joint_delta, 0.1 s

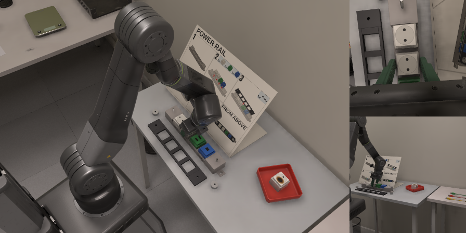R joints 9 37 102 32 45 67, 452 -35 40, 7 37 -93, 99 -17 0, 50. Torso joints 425. Camera -56 -481 1005, 42 44 -80, 72 -69 0

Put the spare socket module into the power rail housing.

R499501501501498499508
